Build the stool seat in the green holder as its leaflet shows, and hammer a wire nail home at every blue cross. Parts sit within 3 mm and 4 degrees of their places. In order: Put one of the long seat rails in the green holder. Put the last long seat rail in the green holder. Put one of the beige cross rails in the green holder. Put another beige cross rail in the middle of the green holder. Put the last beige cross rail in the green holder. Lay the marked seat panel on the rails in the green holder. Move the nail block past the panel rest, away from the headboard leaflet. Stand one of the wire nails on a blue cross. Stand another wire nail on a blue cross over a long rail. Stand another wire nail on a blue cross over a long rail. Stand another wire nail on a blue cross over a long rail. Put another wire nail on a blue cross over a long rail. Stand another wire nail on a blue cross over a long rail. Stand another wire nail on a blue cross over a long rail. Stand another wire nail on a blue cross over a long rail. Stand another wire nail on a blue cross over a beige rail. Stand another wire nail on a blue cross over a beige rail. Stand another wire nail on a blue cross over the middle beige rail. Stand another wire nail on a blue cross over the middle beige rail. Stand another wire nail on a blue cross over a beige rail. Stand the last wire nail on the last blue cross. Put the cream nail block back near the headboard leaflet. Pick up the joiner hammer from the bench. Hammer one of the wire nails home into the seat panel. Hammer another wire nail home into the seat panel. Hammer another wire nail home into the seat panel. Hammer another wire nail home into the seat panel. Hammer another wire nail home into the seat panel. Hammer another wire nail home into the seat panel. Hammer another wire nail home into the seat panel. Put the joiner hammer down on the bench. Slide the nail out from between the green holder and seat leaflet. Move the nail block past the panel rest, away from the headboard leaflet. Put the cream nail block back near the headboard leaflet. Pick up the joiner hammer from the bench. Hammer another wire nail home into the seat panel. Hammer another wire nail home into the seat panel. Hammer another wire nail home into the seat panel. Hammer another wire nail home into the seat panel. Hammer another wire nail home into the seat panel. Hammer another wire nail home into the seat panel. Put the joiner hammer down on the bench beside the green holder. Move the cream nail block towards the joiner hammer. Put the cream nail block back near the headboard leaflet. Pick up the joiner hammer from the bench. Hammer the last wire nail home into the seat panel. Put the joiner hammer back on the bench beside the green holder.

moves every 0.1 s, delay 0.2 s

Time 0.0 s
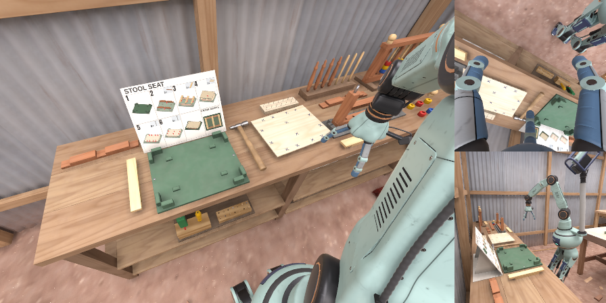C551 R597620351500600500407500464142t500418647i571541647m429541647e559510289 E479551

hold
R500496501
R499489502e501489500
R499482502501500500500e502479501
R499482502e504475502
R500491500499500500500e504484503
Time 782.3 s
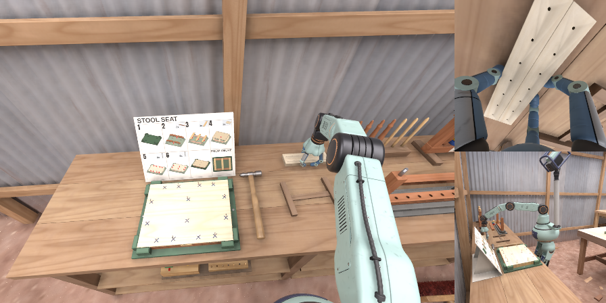C548 R598689409499600502508502400057t500446646i519520643m481520643e577589332 E495548

hold
Rt500519498i493488496m508491496
Rt500506500i498496499m502496499
Rt500499500i501500500m499500500
Rt500497500i503501500m497501500
R500501500t500496500i504502500m495502500
Rt500488500i526511502m474511502
Ri531510502m469510502
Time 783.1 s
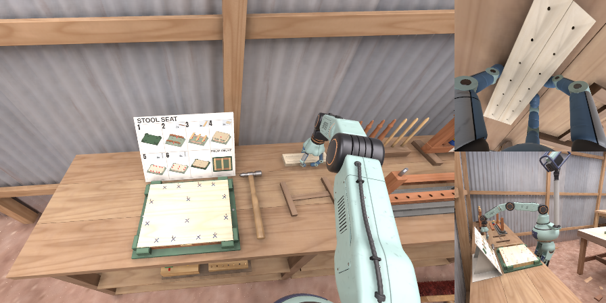C548 R598689409499600502508502400060t500443646i520521643m480521643e577589332 E495548

Rt500497500i523505502m477505502
Rt500506500i514503501m491500501
Rt500510500i508500500m499498501
R500499500t500508500i507500500
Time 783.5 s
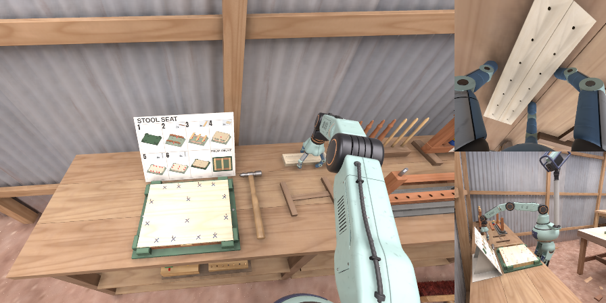C548 R598689409499600502508502400101t500433647i545529646m453530646e577589332 E495548

R500494500t500505500m500499500
R501486500500500500500i500499500
R501479500i496499500
R500475500t500502500
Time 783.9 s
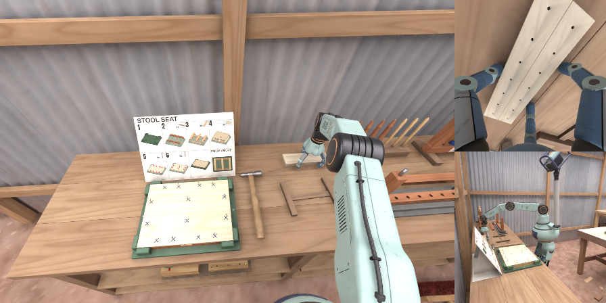C548 R598688409499600502508502400099t500443647i552529646m452528647e577588332 E495548

R499479499t500501500
R500485500
R500492500
Ri499500500
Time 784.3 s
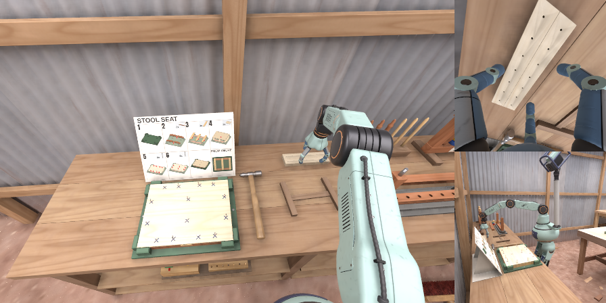C548 R598678409499600502508502400096t500445647i549528646m452528646e577581331 E495548

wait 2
Rt500498501i501500501m499501501
Rt500492502i506503502m493504502
Rt500486502i514508502m485508502
Rt500477500i519511500m481511500
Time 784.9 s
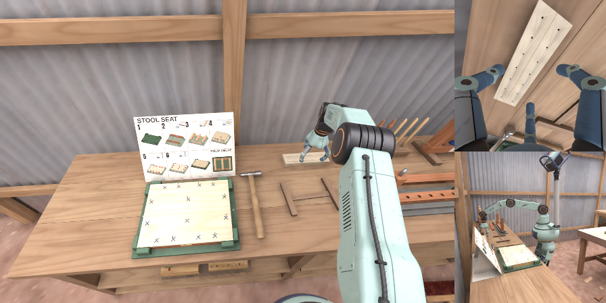C548 R598676409499600502508502400095t500445647i549528646m452528646e577580331 E495548

Rt500483499i516509499m484509498
Rt500488498
Rt500495498
Rt500498499
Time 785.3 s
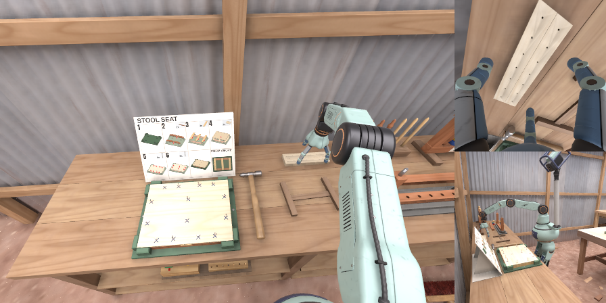C548 R598676409499600502508502400140t500422648i568539648m433539648e577580331 E495548

hold
R500494500t500513500i490494500m510494500
R500484500500499500500
R497475498500494500500t500511500i491495499m510494500
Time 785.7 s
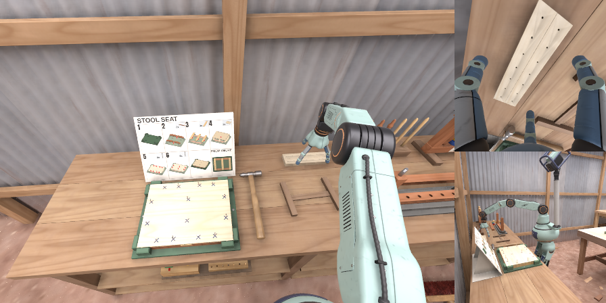C548 R598676409499600502508502400142t500418646i571541647m429541647e577580331 E495548

R492471494500486500500t500507500i492496499m509495500
R487476490499477500500t500506500i491495500m510495500
R484488488499471500500t500505500i490494500m510495500
R482497487500468500500t500505500i490494500m509495500
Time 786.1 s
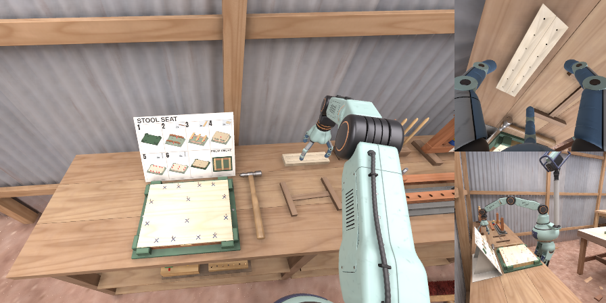C548 R596667408499600502519502402120t500432647i559534647m442534647e575571329 E495548

R481500486500467500500t500507500i490495500m509494500
R482500486499467500500t500508500i490494500m510494500
R482500486499467500500t500508499i490494498m510494498
R482500487500467500500t500508500i490494495m510494494
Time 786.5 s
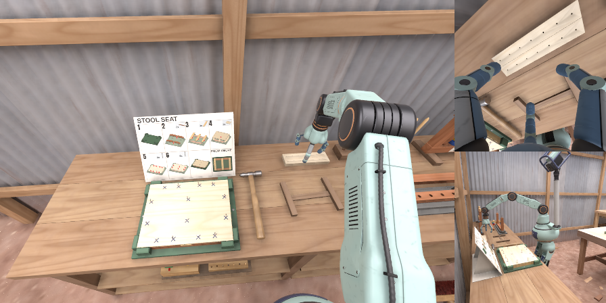C548 R589664402499600501561502421097t500439647i547527647m453527647e571561326 E495548

R482500486500468500500t500508500i490494491m510494490
R482499486499467500500t500508500i489494488m511494488
R482500487499467500500t500511494i496498494m504498494
R482500487500467501500t500512491i497498494m503498495
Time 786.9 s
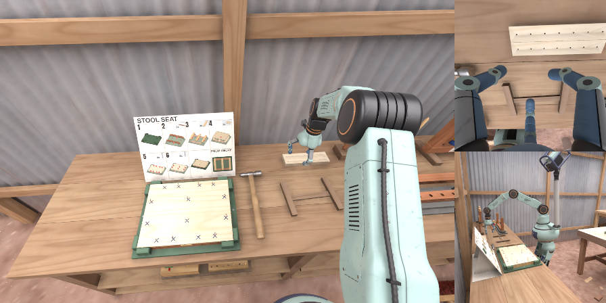C548 R581664396499600501592501460070t500449647i534520642m466519641e567554324 E495548

R482500487500468501500t500512489i498499498m501499498
R482500486499468500500t500510494m503498498
R482500486500468500500t500507500i492496496m508495496
R482500486500467500500t500499501i500500499m500500499
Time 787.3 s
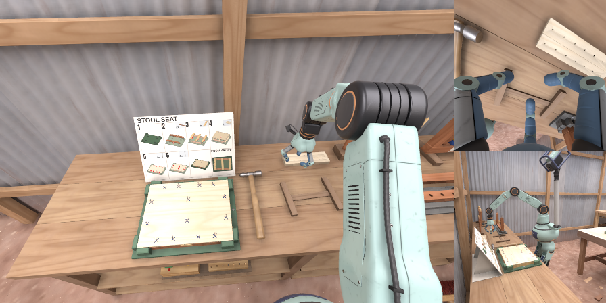C548 R573664390499600500600501509051t500464638i528516633m472516633e563549321 E495548

R482500487500467500500t500500497i501500500m499501500
R482500487500467500500t500502497i497498499m503499499
R482499486500468500500t500501497i502501501m498501501
R483500486499468500500t500500498
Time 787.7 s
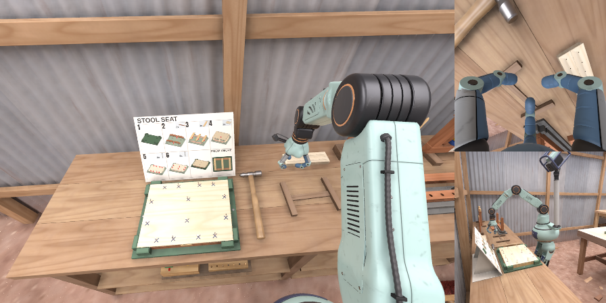C548 R565664384500600500583500556044t500468636i525515632m475514632e559544319 E495548

R483500487499467500500i503502501
R482500487500467500500
R482500486500468501500
R482500486500467501500
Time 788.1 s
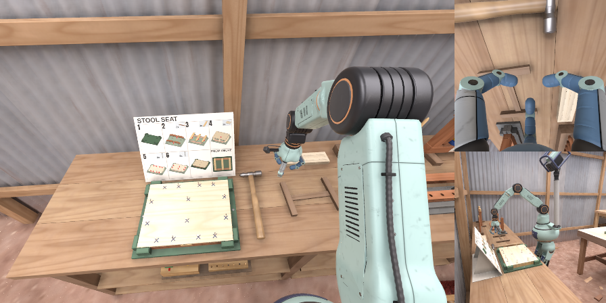C548 R557664378500600500545500589045t500469633i526515632m474515632e555540316 E495548

R482500486500467500500
R482500487500467500500
R482500487499468500500
R482500486499467500500
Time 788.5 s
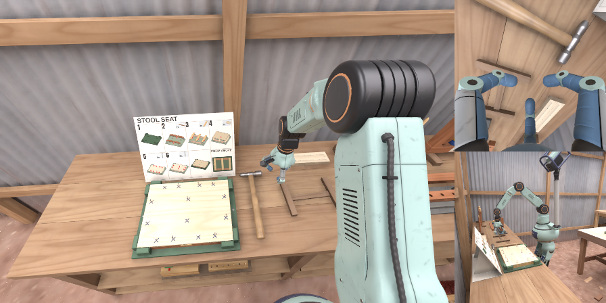C548 R549664371500600500496500600046t500469633i527515632m473515632e551536313 E495548

R482500486500467500500
R482500487500468501500
R482500487500468501500
R482500486500467500500
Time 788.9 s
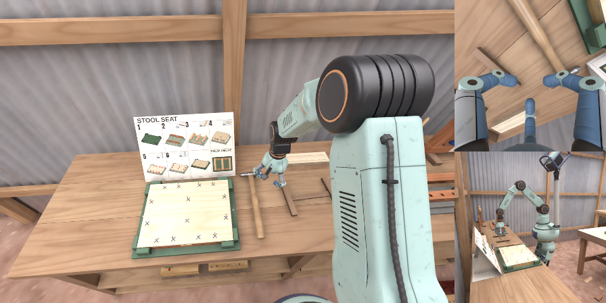C548 R542664365500600500449500586046t500469633i527515632m473515632e546534311 E495548

R482500486500467500500
R482500486499467500500
R482500486499467501500
R484500488500469501500
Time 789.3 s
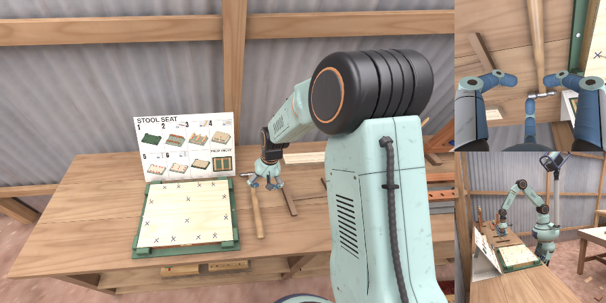C548 R534664359500600501414500551046t500469633i527515632m473515632e543531308 E495548

R485500489500473500500
R488501491500479500500
R492504494500485500500
R496504497500492500500
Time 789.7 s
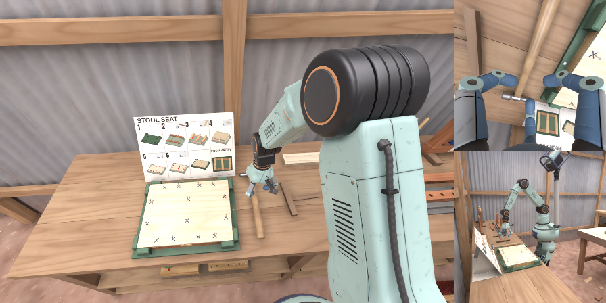C548 R527664354500600500400500507046t500469633i527515632m473515632e539530306 E495548

R498502499500497500500
hold
hold
B499500500
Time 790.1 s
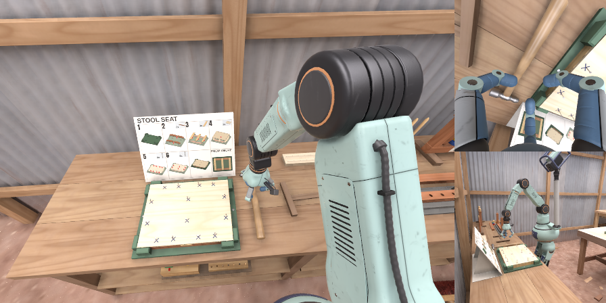C548 R524665352500600500400500492046t500469633i527515632m473515632e537530306 E495548

B490498500
B476496499
R501499496500500501500 B465495498
B465495498
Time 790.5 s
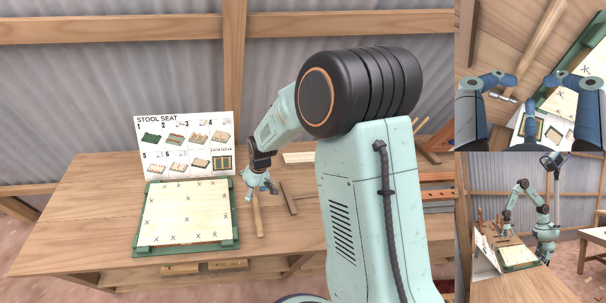C548 R524666351500600500400500492046t500469633i527515632m473515632e537530305 E495548

B475496499
R500500504
hold
hold
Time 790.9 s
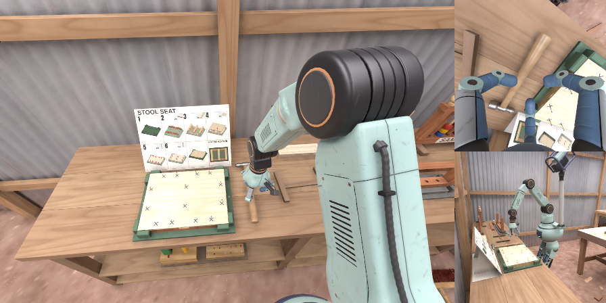C547 R524665353499600500400499492046t500469633i527515632m473515632e537530308 E495548

hold
hold
hold
hold
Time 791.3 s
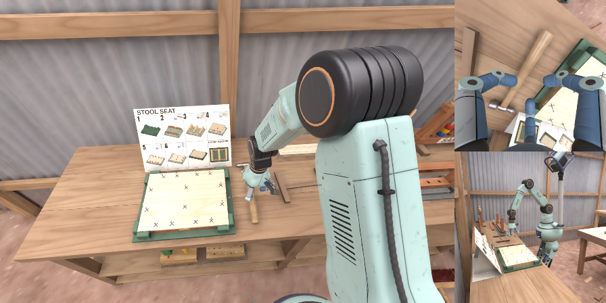C548 R524665352499600500400499492046t500469633i527515632m473515632e538530306 E495548

R500507501
R500515500500500499500
R500521500
R500524500
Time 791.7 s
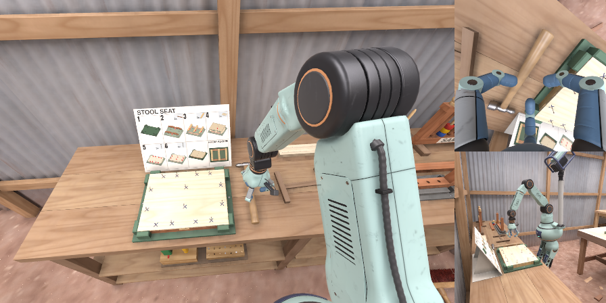C548 R524667352499600500400499492046t500469633i527515632m473515632e537531306 E495548

R500521500
R500515500
R500508499
hold
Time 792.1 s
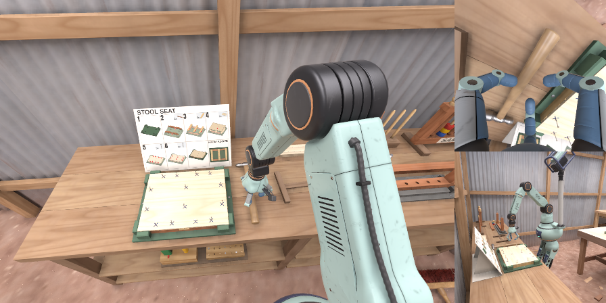C548 R524676352500600500400500492046t500469633i527515632m473515632e536537312 E495548

hold
hold
hold
R500508498
R499516495
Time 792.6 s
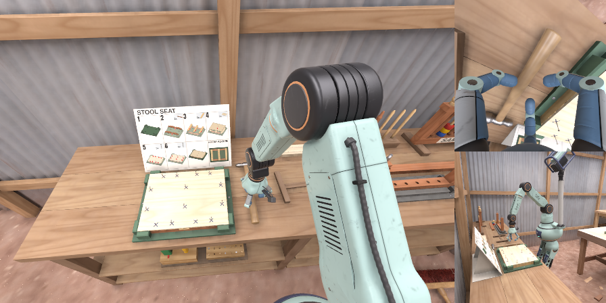C548 R524678352500600500400500492046t500469633i527515632m473515632e536538313 E495548

R498517494
R498514496
R499509497
R500503499
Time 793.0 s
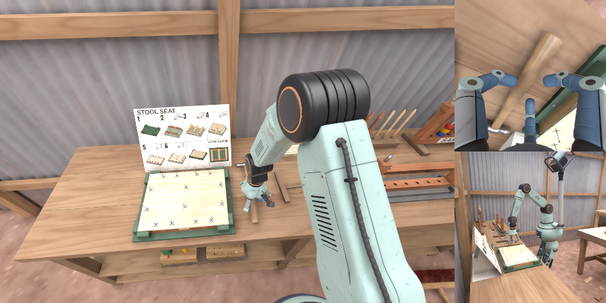C548 R524683350500600500400500492046t500469633i527515632m473515632e535541315 E495548

hold
hold
R500501500
R500504500
R500505500
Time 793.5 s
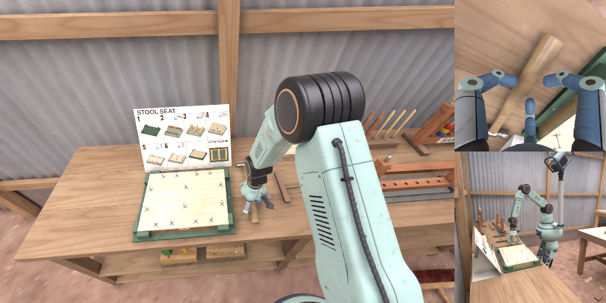C548 R524685350500600500400500492046t500469633i527515632m473515632e534543316 E495548

R500505500
R500505500
R500506500
R500506500
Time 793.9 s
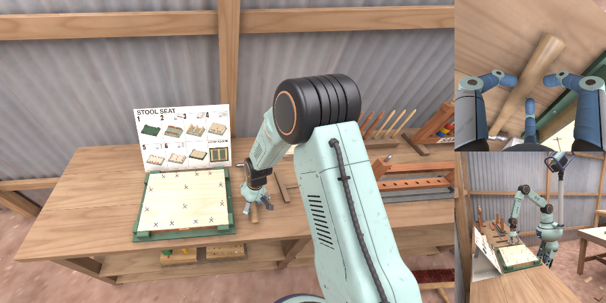C548 R524687349500600500400500492046t500469633i527515632m473515632e534544317 E495548

R500506500
R500505500
R500505501
R500506500
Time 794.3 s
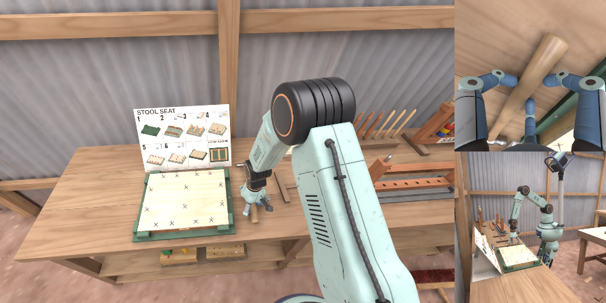C548 R524690349500600500400500492046t500469633i527516632m473515632e533546318 E495548

R500506500
R500506500
R500505500
R500504500
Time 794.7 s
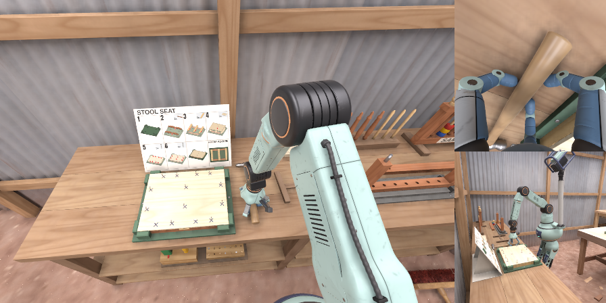C548 R524692350500600500400500492046t500469633i527516632m473515632e533548320 E495548

hold
Rt500499501m500500501
Rt500502500i497498499m503498499
Rt500504499i494496498m506497498
Rt500509497i487492494m513493494
Rt500515493i480488488m520489488
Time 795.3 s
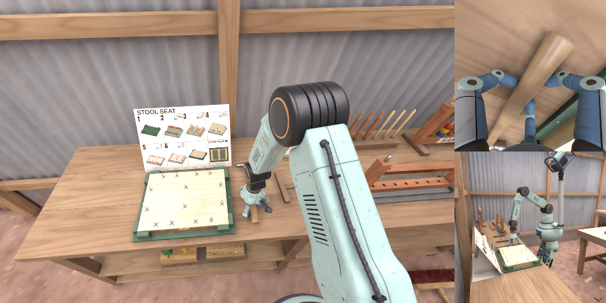C548 R524693350500600500400500492045t500469632i527515632m474515632e533549320 E495548

Rt500519491i479487485m520487485
Rt500516492i485490489m514490489
R500500500t500510498i491495498m509494498
Rt500503503i497500503m503499504
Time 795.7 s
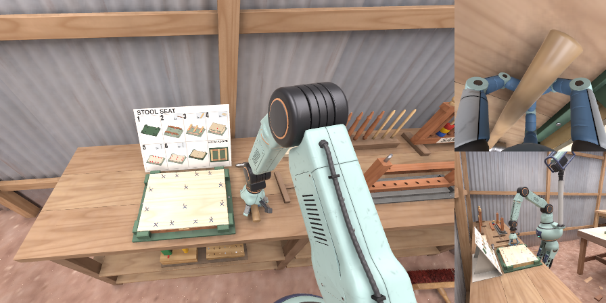C548 R524694350500600500400500492009t500483626i509505622m491506622e533550320 E495548

Rt500498504i501503505m499502506
Rt500495504i504505504m495504505
hold
Rt500496503i505504504m494503504
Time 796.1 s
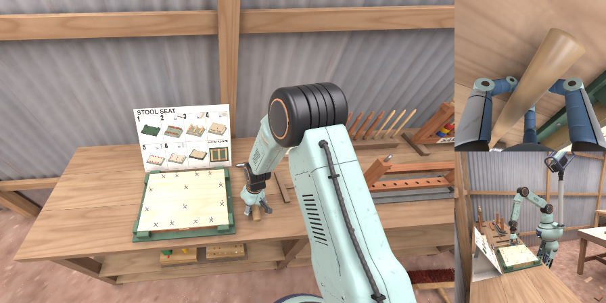C548 R524694350500600500400500492001t500489627i507502625m494503625e533550320 E495548

Rt500502504i501501505m499501505
Rm500500504
Ri499499503
Rt500504501i498498501m503498501
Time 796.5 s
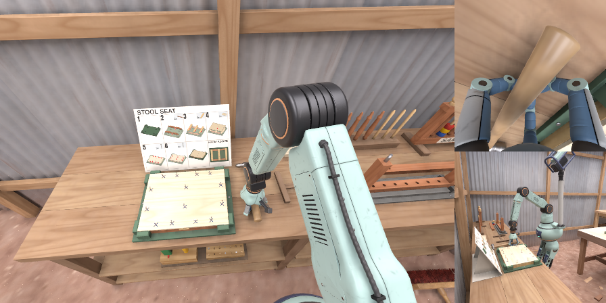C548 R524694350500600500400500492012t500485629i512507629m488507629e533549320 E495548

Ri497498501m503498501
Rt500504501i497498501m503498501
Rt500504501i497498501m503498501
Ri497498501m503498501
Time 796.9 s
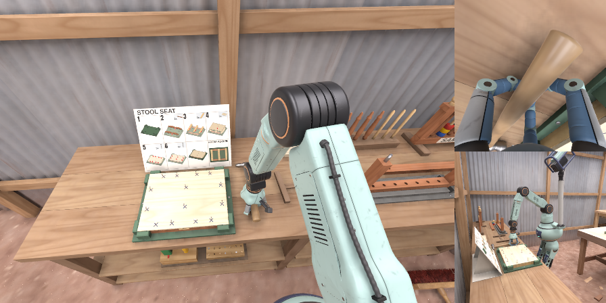C548 R524693350500600500400500492005t500490632i509506632m491505632e533549320 E495548

Rt500504501i497498501m503498501
Rt500502500i498499500m502499500
Rt500507495i490494492m510494492
Rt500515488i481489482m519489482
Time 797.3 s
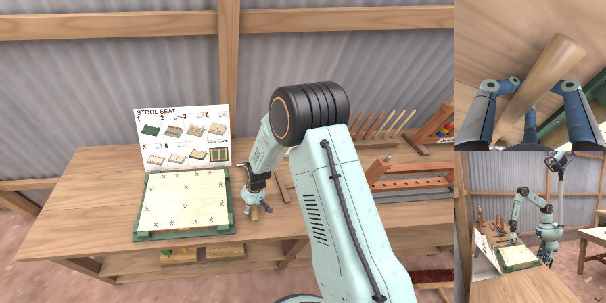C548 R524693350500600500400500492000t500492633i507504633m493504633e533549320 E495548

Rt500520483i476486473m524486473
Rt500518485i477487476m523487476
hold
hold
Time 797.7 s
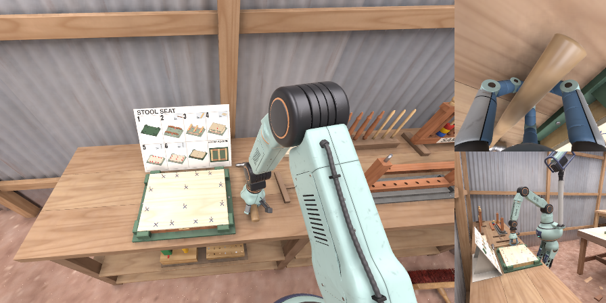C548 R524693350500600500400500492000t500494631i505503631m494504631e533549320 E495548

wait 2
R500501500498500497500
R501498500497500493500
R502494500496499489500
R503491501495499486500
R504490501494499485500
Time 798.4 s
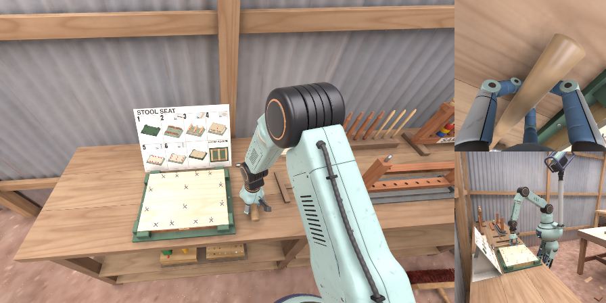C548 R524692349507600497401507492000t500495631i505503631m495504631e532549320 E495548

R504490501494498484500
R504489501494498483500
R503490501495498483500
R503490501496497483500
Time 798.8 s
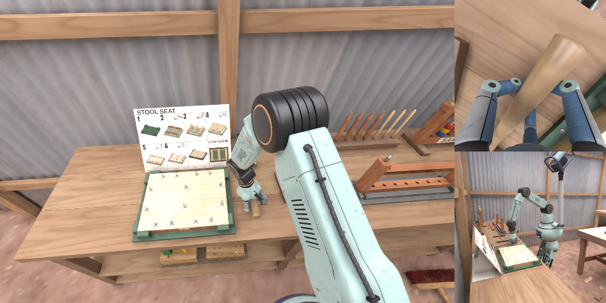C548 R527688349529595489405528488000t500495631i505504631m495504631e526551319 E495548

R502491501496497483500
R502491502496496483500
R503492502497496483500
R502492502497496483500
